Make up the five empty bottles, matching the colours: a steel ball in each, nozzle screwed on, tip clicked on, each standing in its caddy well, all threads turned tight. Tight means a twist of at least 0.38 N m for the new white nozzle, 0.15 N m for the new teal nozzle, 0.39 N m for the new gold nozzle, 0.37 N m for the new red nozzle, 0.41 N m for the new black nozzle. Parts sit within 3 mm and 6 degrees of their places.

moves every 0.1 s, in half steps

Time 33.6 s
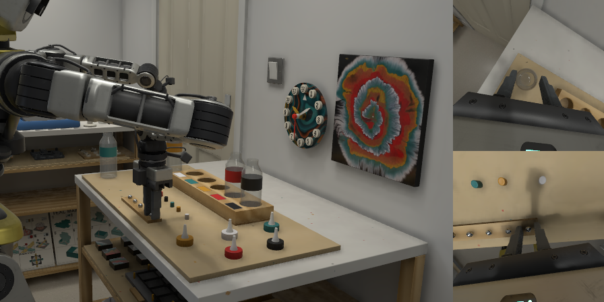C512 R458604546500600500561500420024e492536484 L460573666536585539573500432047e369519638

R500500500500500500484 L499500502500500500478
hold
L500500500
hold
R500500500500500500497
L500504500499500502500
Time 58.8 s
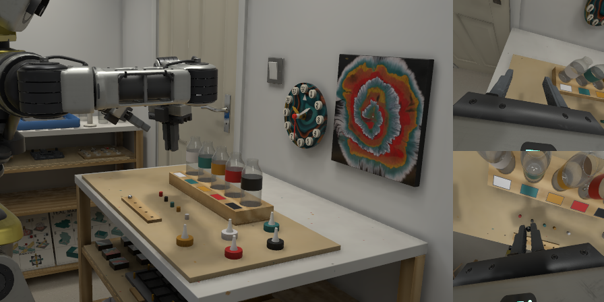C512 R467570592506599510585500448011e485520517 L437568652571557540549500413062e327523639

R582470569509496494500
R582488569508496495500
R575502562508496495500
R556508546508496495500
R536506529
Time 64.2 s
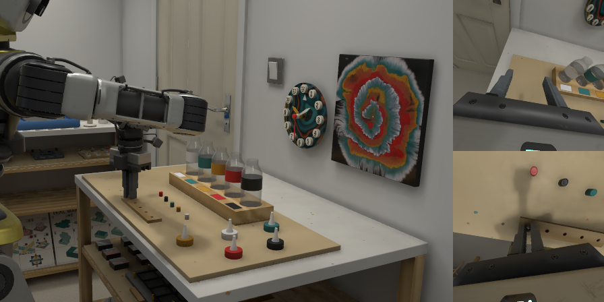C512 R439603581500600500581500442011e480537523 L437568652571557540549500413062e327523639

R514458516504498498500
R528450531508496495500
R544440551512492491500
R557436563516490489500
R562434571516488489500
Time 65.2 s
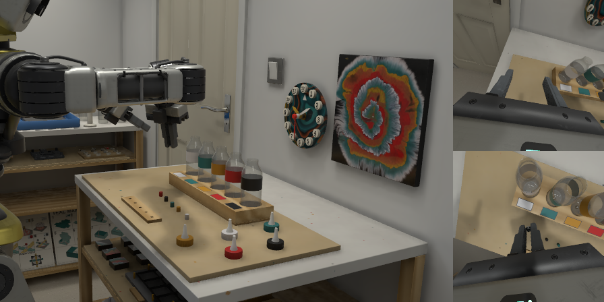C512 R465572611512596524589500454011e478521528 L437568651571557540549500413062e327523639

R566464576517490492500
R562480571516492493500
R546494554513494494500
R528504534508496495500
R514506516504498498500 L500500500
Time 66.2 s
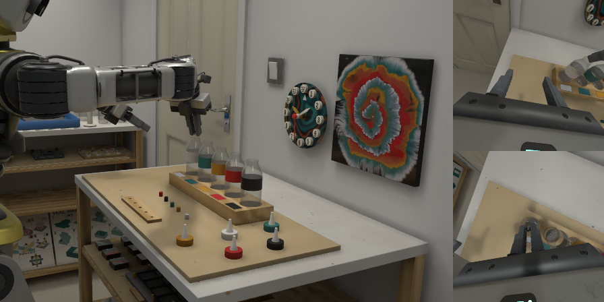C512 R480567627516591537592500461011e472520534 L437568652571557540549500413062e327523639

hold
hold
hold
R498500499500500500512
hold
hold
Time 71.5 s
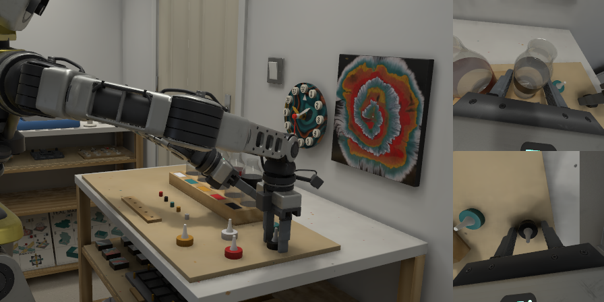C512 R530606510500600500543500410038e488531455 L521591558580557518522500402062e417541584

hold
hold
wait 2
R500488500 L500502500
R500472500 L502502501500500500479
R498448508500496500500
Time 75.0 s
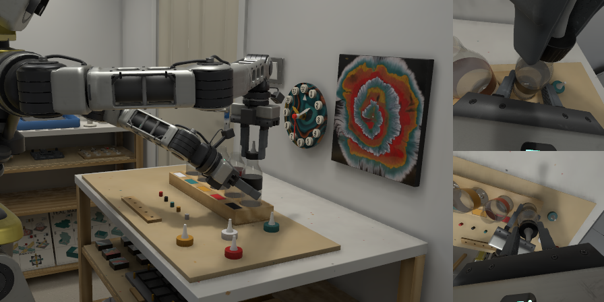C512 R519569557500600500586500449036e493519490 L521591558580557518521500402050e417541584

R500520500
R502512501
hold
L502506501
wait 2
R502504501500546500500
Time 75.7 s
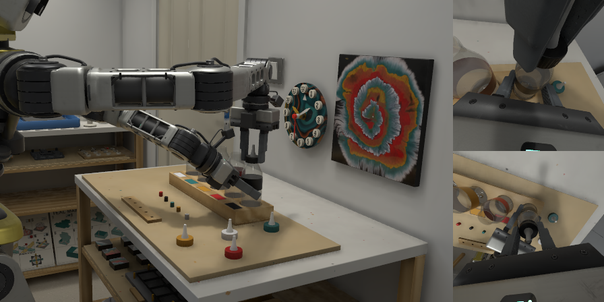C512 R519570557500600500586500450036e493520490 L521591558580557518522500402050e417541584

R502504501500592500500
R502504501500612500500
R502504501500614500500e499494497
R502504501500614500500
R502504501500614500500
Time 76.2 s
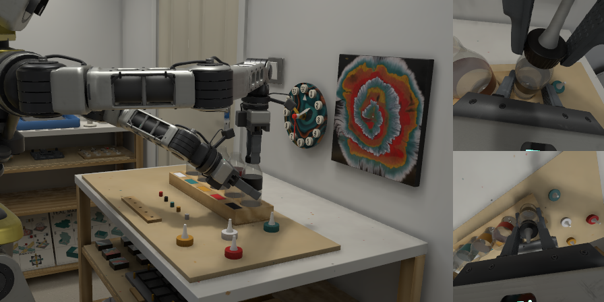C512 R518570557500600500509500400036e493519490 L521591558580557518521500402050e417541584

R502504501500614500500
R502504501499614502500
R502504501499612502500
R500504500500612500500
R500504500500614500500
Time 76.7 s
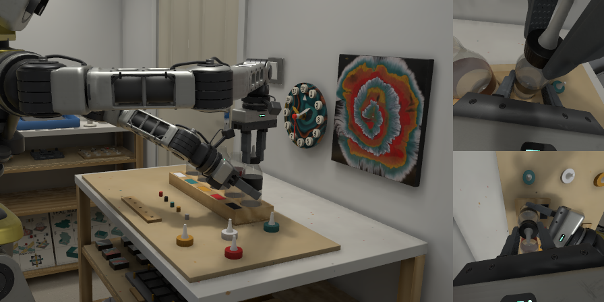C512 R519571557501600500419500442036e493520490 L521591558580557518521500402050e417541584

R502504501499614502500
R502504501499612502500
R500504500500612500500
R500504500502612501500e501496498
R502504501501612503500
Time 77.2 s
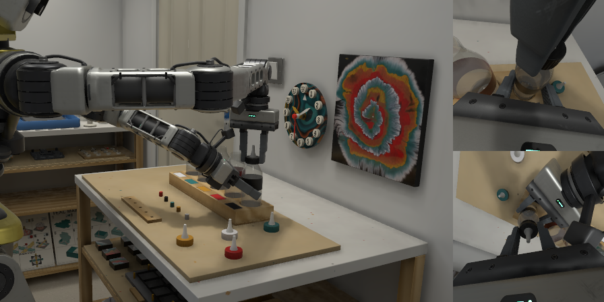C512 R519571557501600500409501541036e493520490 L521591558580557518521500402050e417541584

R502504501501612503500
R500504500500612500500
R500504500500612500500
R502504501502612501500
R502504501502614501500
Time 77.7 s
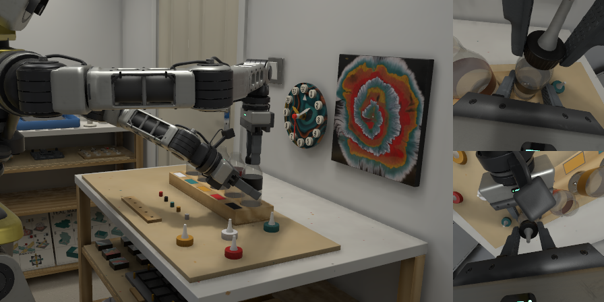C512 R519571557500600500489500599036e493520490 L521591558580557518521500402050e417541584

R502504501502614501500
R502504501502612501500
R500504500500612500500e500492500
R500504500500612500500
R502504501502612501500
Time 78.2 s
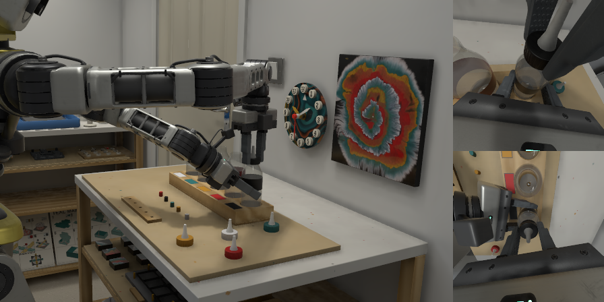C512 R519571557500600500580500560036e493519490 L521591558580557518521500402050e417541584

R502504501502612501500
R502502501500604500500
R500502500500566500500
R500502500500526500500
hold
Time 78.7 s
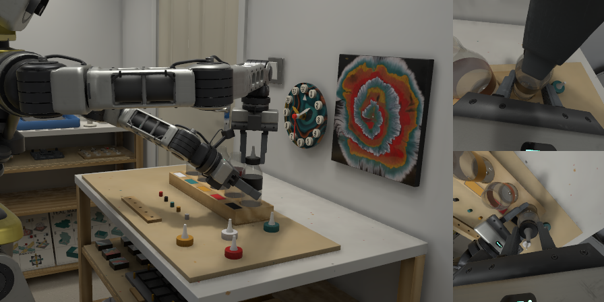C512 R519571557500600500600500492036e493519490 L521591558580557518521500402050e417541584

hold
R502502501500498500511
hold
hold
hold
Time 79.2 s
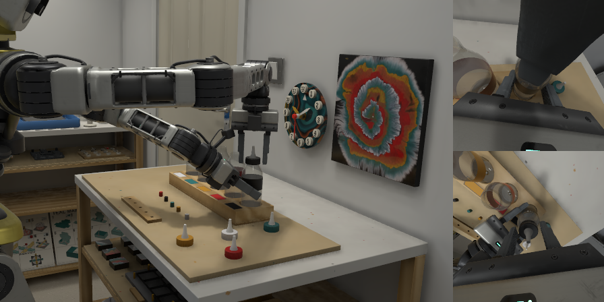C512 R519571557500600500600500493047e493519490 L521591558580557518521500402050e417541584

R500500500500494500500
R500500500500454500500
R503500499500412500500
R503502499500392500500
R500502500500388500500
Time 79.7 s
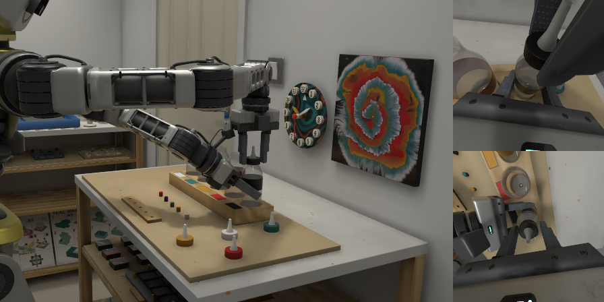C512 R519571557500600500584500554047e493519490 L521591558580557518521500402050e417541584

R500502500500388500500
R502500501500388500500
R502500501502388501500
R500502500502388501500
R500502500500388500500
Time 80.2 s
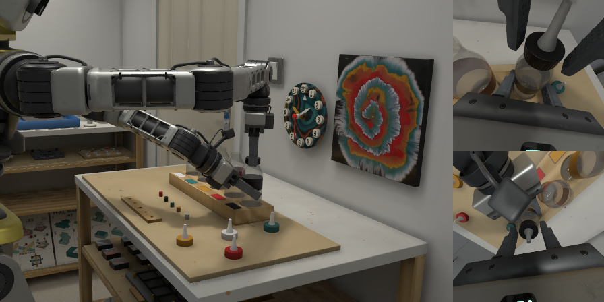C512 R519571557500600500496500600047e493520490 L521591558580557518521500402050e417541584

R502500501500388500500
R502500501500388500500
R501502498501388498500
R500502500501388498500e501496498
R500500500500388500500
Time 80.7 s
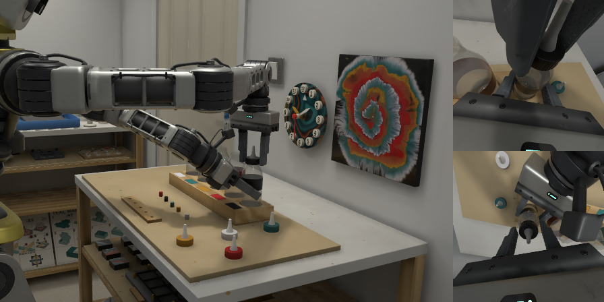C512 R519571557500600500412500547047e493520490 L521591558580557518521500402050e417541584

R502500501500388500500
R502502501500388500500
R502500501500388500500
R500500500500388500500
R500500500502388501500
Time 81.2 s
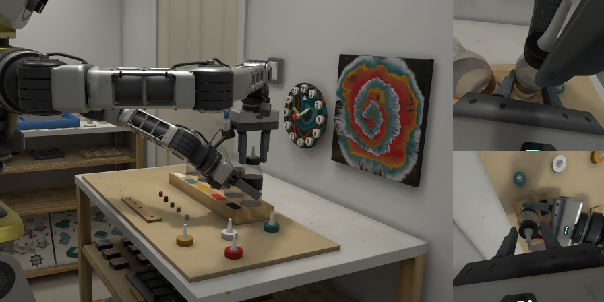C512 R519571557500600500415500448047e493520490 L521591558580557518521500402050e417541583

R500502500500396500500
R503502499500436500500
R500502500500476500500
R500500500
R502500501500500500478
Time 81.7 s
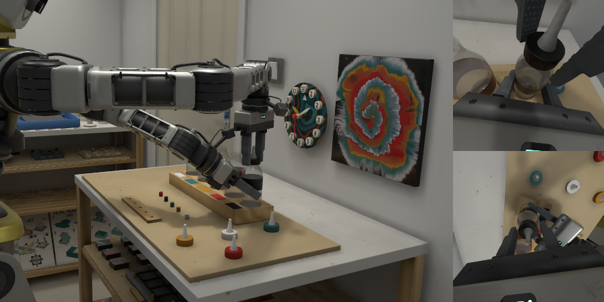C512 R518571557500600500442500419046e493520490 L521591558580557518521500402050e417541583

R503500499
hold
hold
R500500500500508500500
R500500500499546502500
R500502500499586502500
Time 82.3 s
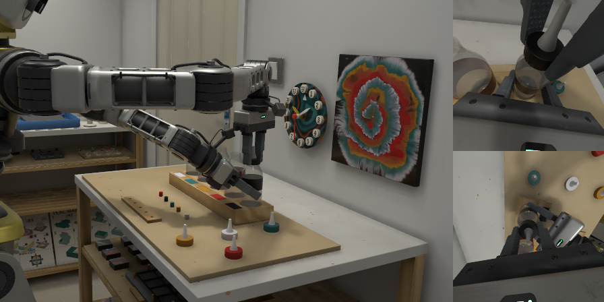C512 R519571557500600500431500428036e493520490 L521591558580557518521500402050e417541584

R500502500499606502500
R500502500499610502500e499494502
R500502500499610502500
R500502500499610502500
R500502500499610502500
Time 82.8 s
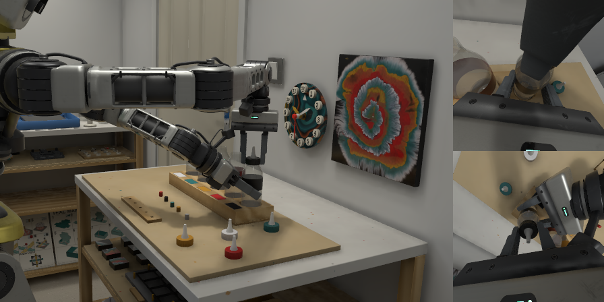C512 R519572557500600500402500519036e493520490 L521591558580557518521500402050e417541584

R500502500499610502500
R500502500499608502500
R500502500499608502500
R500502500502610501500
R500502500502610501500
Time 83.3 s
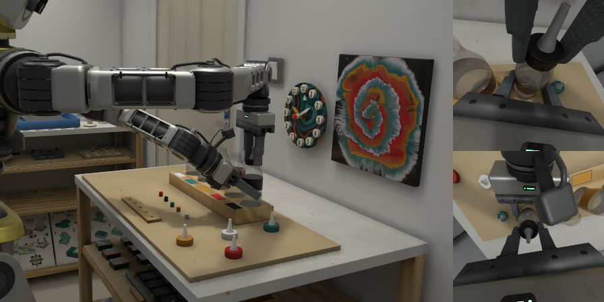C512 R519572557501600500464500593036e493520490 L521591558580557518521500402050e417541583

R500502500501610503500e500494500 Le501502498
R500502500499610502500
R499502502500610500500
R500502500502610501500
R500502500502610501500
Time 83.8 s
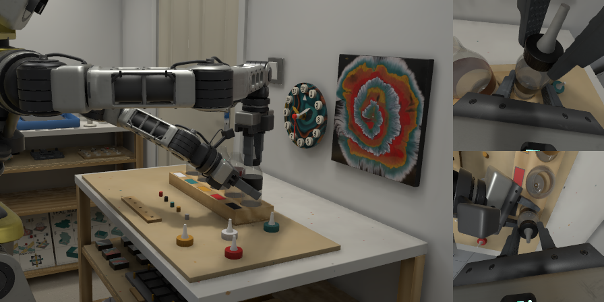C512 R519572557500600500561500579036e493519490 L521591558580557518521500402050e417541584

R502502501502602501500
R501500503500566500500
R501500503502530501500
hold
hold
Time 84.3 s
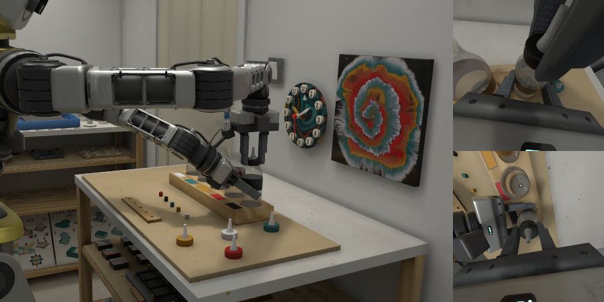C512 R519572557500600500590500543036e493520490 L521591558581557515519500402050e417541585

R502500501500506500514 L501506503500492500511
hold
hold
hold
R500498500 L497498501
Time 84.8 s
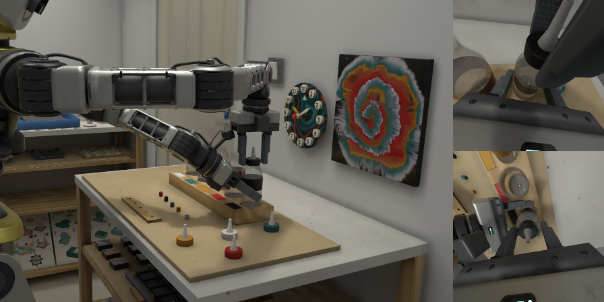C512 R519572557500600500591500541050e493520490 L521592558580557518522500402061e417541583

R500488500 L489494498
R500472500 L479484496
R500456500500496500503 L461470490
R502452497500490500500 L449462488e490474550
R512468481500470500500 L457464490
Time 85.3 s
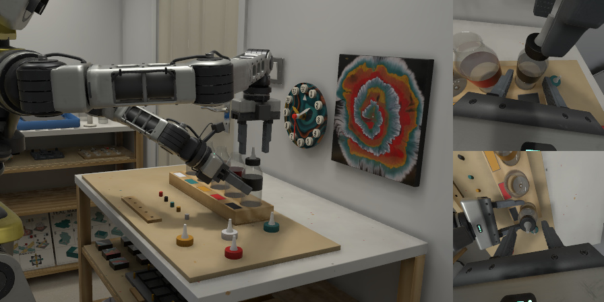C512 R519564557500600500590500544053e493516490 L513586556580557518522500402061e416538591

R524492461500446500500 L471468494
R536516438500422500500e503502450 L483454497
R538534423500406500500 L491436499499498502500
R522542418500400500500 L491416504e500452516
R502544417500400500500 L485406512500496500500e497442520
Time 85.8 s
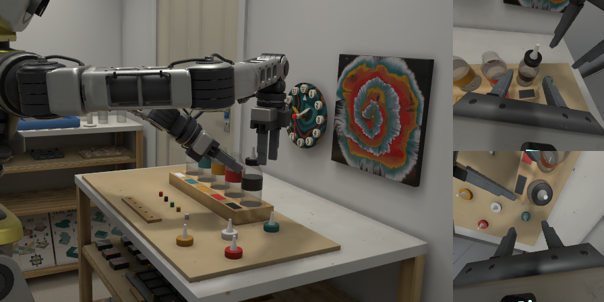C512 R526568540500600500539500592053e493518477 L508571556580558519523500403061e415530597

R479544416500400500500 L475410529
R461548418500398500500 L468428544500496500500
R453548420500396500500 L465468556
R450548418500398500500 L467508557500498500500
R450550418500398500500e478508451 L476552546500496500500e476524535
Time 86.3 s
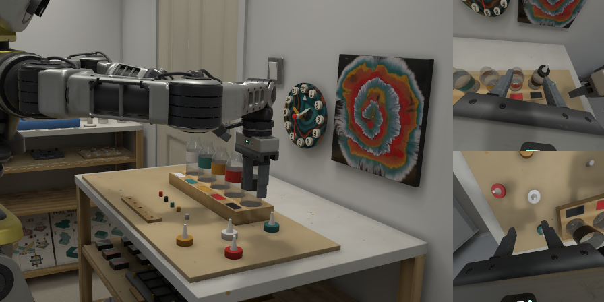C512 R516581518500600500448500585053e487524452 L500558567579557521526500403061e408522610

R454550418500398500500 L487582529500496500500e489538514
R463548419503406499500 L494594513500496500500e493548503
R472544424500418500500 L497588505e500550493
R482532445499440502500 L498564499500498500500
R490522463499462502500 L500542500
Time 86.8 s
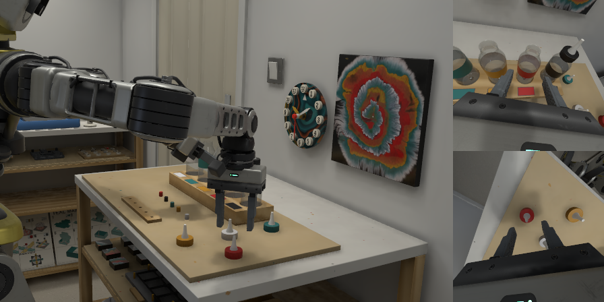C512 R507593498500600500403500523053e476524435 L498579571579557523529500404061e407533611

R496508483500482500500 L500518500
R499502494
L500500500
hold
R500502500 L502500501
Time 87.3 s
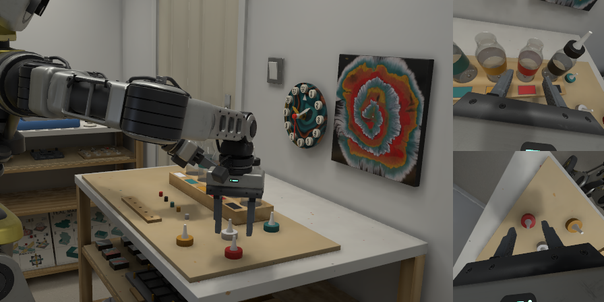C512 R507594496500600500401500515053e475524433 L498581571578557523529500404061e407535610

R499506502 L505504503
R501514503 L515512507
R503528502 L527522510
R503538502 L538530514
R503540502 L543534514
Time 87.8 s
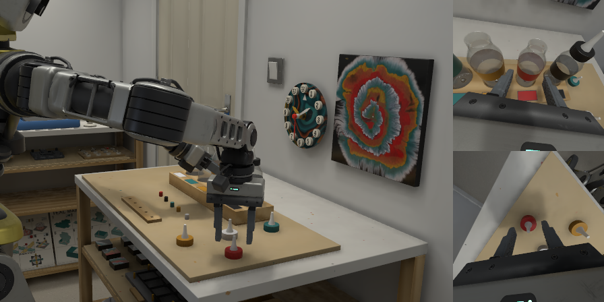C512 R507599497500600500401500515053e476525435 L504585573578557523529500404061e408538607

R502536501 L541532513
R500528500 L533522508e513506475
R500518500 L520514505
R500508500 L510506504
hold
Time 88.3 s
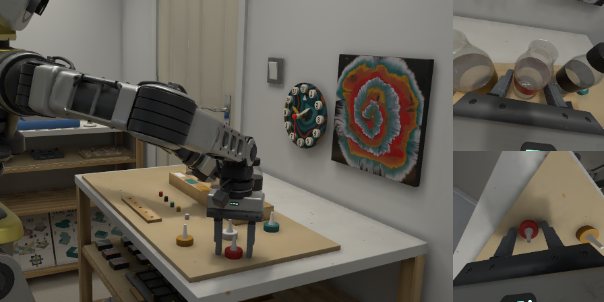C512 R507606497500600500401500515053e477526436 L511591576578557523529500404061e410540602

hold
R500500500500500500472
hold
hold
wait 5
R497500501
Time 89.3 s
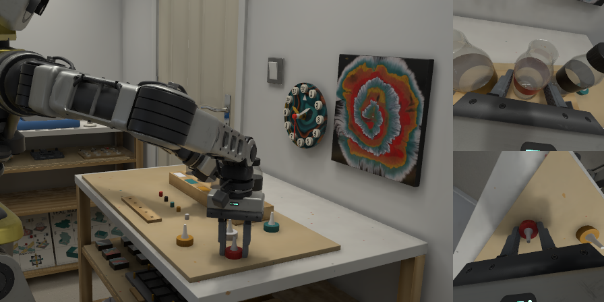C512 R507606497500600500401500515036e477526436 L511591576578557523529500404061e410540602

hold
hold
hold
R500486500
R501470503 L498500499500500500481
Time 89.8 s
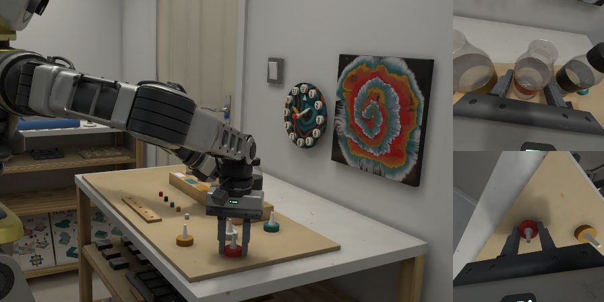C512 R507604497500600500401500515036e477526436 L511591576578557523529500404060e410540602

R501460514500490500500
R500456531500476500500
R501454552500444500500
R501452567500416500500
R502448581500404500500
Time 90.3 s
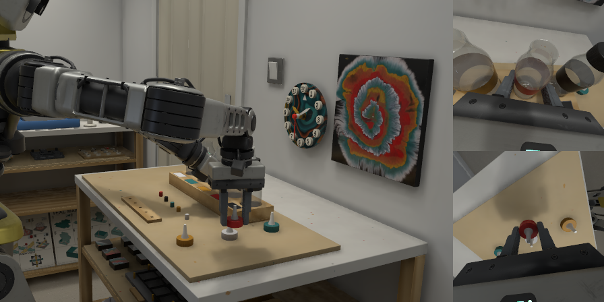C512 R507592509500600500405500468036e481525441 L511591576578557523529500404050e410540602

R502446593500404500500e542488570
R501444597500404500500 L502502501
R501444597500404500500 L502504501
R500444599500404500500 L502506501
R502444600500404500500
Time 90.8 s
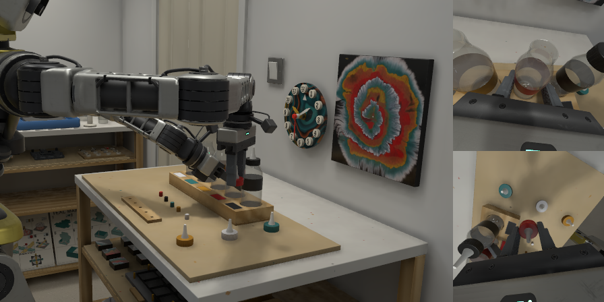C512 R508576535500600500466500406036e491522463 L511591576578557523529500404050e410540602

R500444599502404501500
R501446597503404499500
R501452597501402498500e503476595
R503460598500402500500e494474597
R503474595500408500500
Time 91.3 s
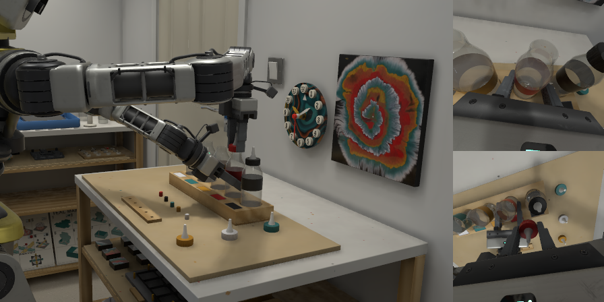C512 R508563562499600500553500415036e493516489 L511591576578557523529500404050e410540602

R502488588501420498500
R502498569501442498500
R502504543500464500500
R502506520500482500500
hold
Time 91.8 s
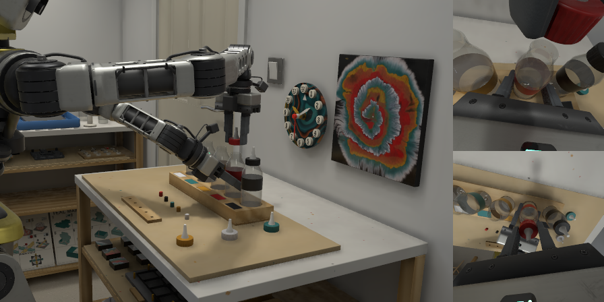C512 R508563575500600499581500442036e489515506 L511591576578557523529500404050e410540602

hold
hold
hold
R503510499502486501500
R503520499502474501500
R503526499500474500500
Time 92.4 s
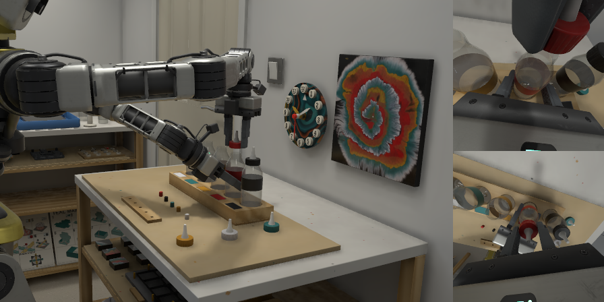C512 R508566575500600500588501452036e489516506 L511591576578557523529500404050e410540602

R503526499500482500500
R500526500500490500500
R500522500
hold
R502504501
hold
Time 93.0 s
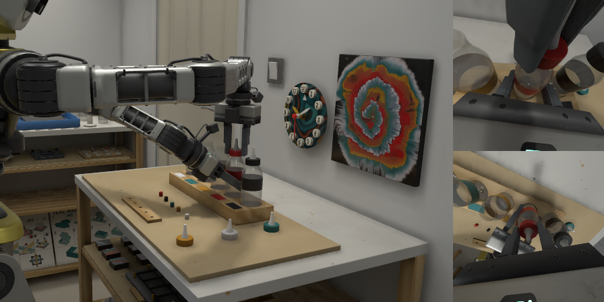C512 R509570575500600500591500458036e490519505 L511591576579557523529500404050e410540602

hold
R502504501502546501500
R502504501502592501500
R502504501500612500500
R502504501500614500500
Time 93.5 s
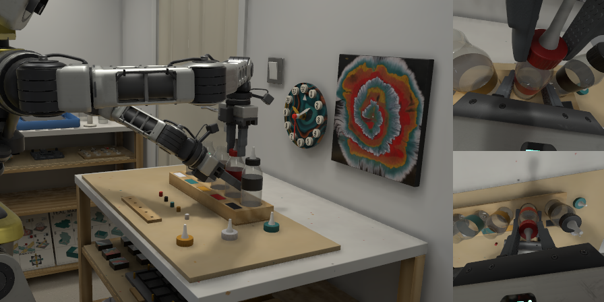C512 R509570575500600500548500412036e490519506 L511591576579557523529500404050e410540602

R502504501502614501500
R502504501502614501500
R502504501500614500500
R502504501500614500500
R502504501502614501500
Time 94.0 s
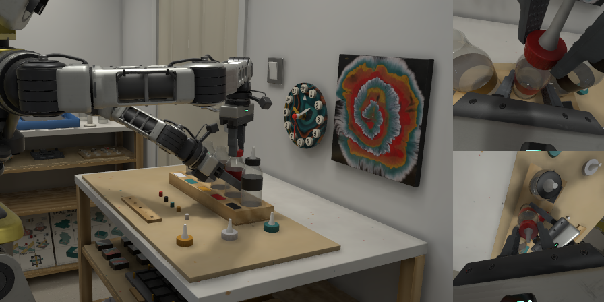C512 R509570575500600500449500414036e490519506 L511591576579557523529500404050e410540602

R502504501502614501500
R502504501500614500500
R502504501500614500500e499494497
R502504501502612501500
R502504501502612501500
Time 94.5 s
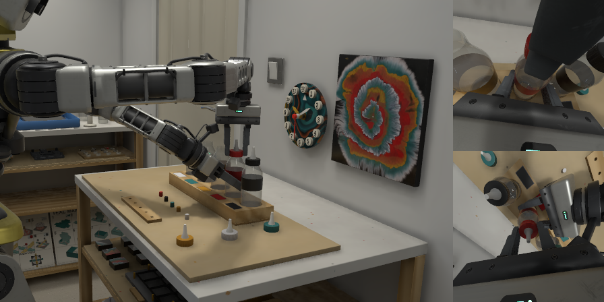C512 R509571575500600500400500501036e490518505 L511591576579557523529500404050e410540602

R502504501500614500500
R502504501500614500500
R502504501502614501500
R502504501502614501500
R502504501499614502500
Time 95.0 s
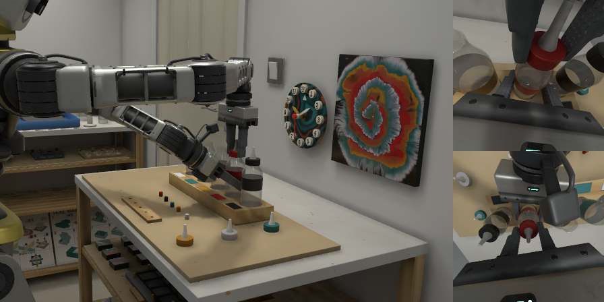C512 R509571575500600500451500587036e490518505 L511591576579557523529500404050e410540602

R502504501499612502500
R502504501500612500500
R502504501500614500500
R502504501502614501500
R502504501502614501500e501494498
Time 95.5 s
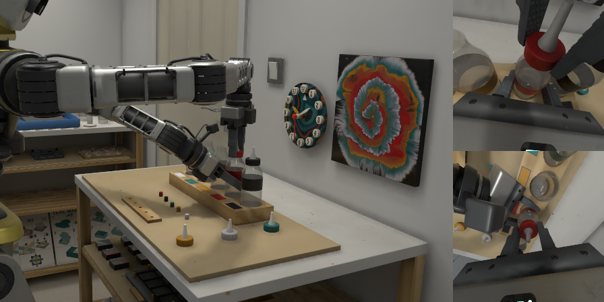C512 R509571575500600500550500587036e490518505 L511591576579557523529500404050e410540602

R502504501499614502500
R502504501499614502500
R502504501502612501500
R500504500502604501500
R502504501500568500500
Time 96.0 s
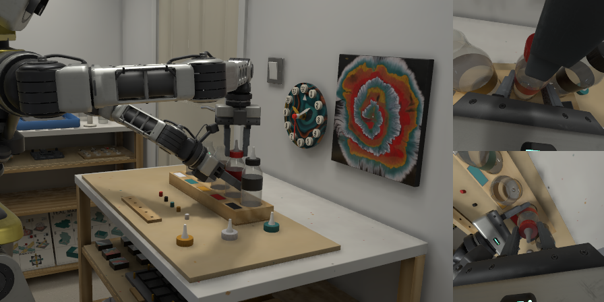C512 R509571575500600500600500507036e490517505 L511591576579557523529500404050e410540602

hold
hold
hold
R502502501500500500511
hold
hold
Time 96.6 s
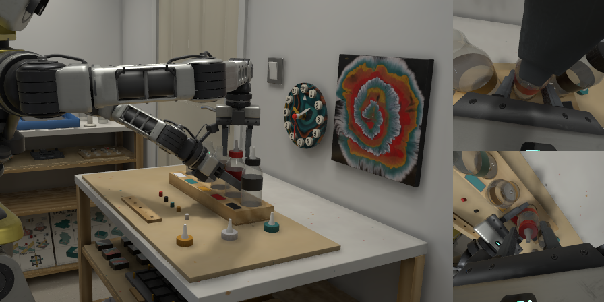C512 R509571575500600500600500502047e490517506 L511591576579557523529500404050e410540602

hold
R500500500502476501500
R500500500502432501500
R500502500500400500500
R500502500500388500500
